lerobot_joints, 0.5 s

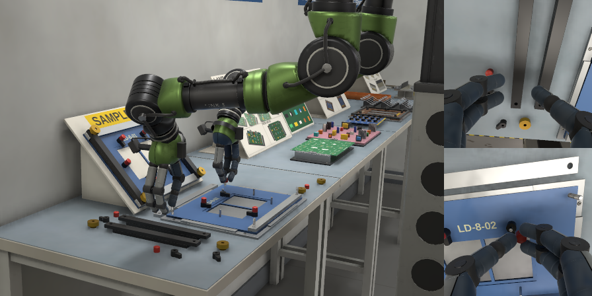R joints -5 -3 82 41 -77 87, 427 -121 57, 0 -1 -100, -2 -100 1, 3, tips 0 -10 145, 12 10 147, -12 9 147. L joints 12 -8 91 39 -91 77, 398 215 81, 0 0 -100, 1 -100 0, 31, tips 0 24 145, 12 -23 146, -12 -23 146. Torso joints 825. Base. Camera -227 1228 468, 43 -87 -22, -89 -45 3
{"right_j1.pos": -4.9, "right_j2.pos": -3.1, "right_j3.pos": 81.8, "right_j4.pos": 40.6, "right_j5.pos": -77.3, "right_j6.pos": 87.3, "right_grip.pos": 2, "right_thumb_x.pos": 0.0, "right_thumb_y.pos": -9.9, "right_thumb_z.pos": 145.4, "right_index_x.pos": 11.5, "right_index_y.pos": 10.2, "right_index_z.pos": 146.5, "right_middle_x.pos": -11.5, "right_middle_y.pos": 9.4, "right_middle_z.pos": 146.7, "left_j1.pos": 11.5, "left_j2.pos": -7.9, "left_j3.pos": 90.9, "left_j4.pos": 39.2, "left_j5.pos": -91.2, "left_j6.pos": 77.0, "left_grip.pos": 24, "left_thumb_x.pos": 0.0, "left_thumb_y.pos": 24.3, "left_thumb_z.pos": 145.1, "left_index_x.pos": 11.5, "left_index_y.pos": -23.4, "left_index_z.pos": 146.4, "left_middle_x.pos": -11.5, "left_middle_y.pos": -23.5, "left_middle_z.pos": 146.5, "t1.pos": 825.4, "forward.pos": 0.0, "left.pos": 0.0, "turn_left.pos": 0.0}

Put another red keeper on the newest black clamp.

{"right_j1.pos": -6.1, "right_j2.pos": -2.7, "right_j3.pos": 80.3, "right_j4.pos": 41.1, "right_j5.pos": -76.4, "right_j6.pos": 86.7, "right_grip.pos": 0, "right_thumb_x.pos": 0.0, "right_thumb_y.pos": -6.5, "right_thumb_z.pos": 144.1, "right_index_x.pos": 11.5, "right_index_y.pos": 7.9, "right_index_z.pos": 146.4, "right_middle_x.pos": -11.5, "right_middle_y.pos": 5.9, "right_middle_z.pos": 145.6, "left_j1.pos": 11.6, "left_j2.pos": -7.9, "left_j3.pos": 90.9, "left_j4.pos": 39.3, "left_j5.pos": -91.2, "left_j6.pos": 77.0, "left_grip.pos": 25, "left_thumb_x.pos": 0.0, "left_thumb_y.pos": 24.6, "left_thumb_z.pos": 145.2, "left_index_x.pos": 11.5, "left_index_y.pos": -23.8, "left_index_z.pos": 146.5, "left_middle_x.pos": -11.5, "left_middle_y.pos": -23.8, "left_middle_z.pos": 146.5, "t1.pos": 825.4, "forward.pos": 0.0, "left.pos": 0.0, "turn_left.pos": 0.0}
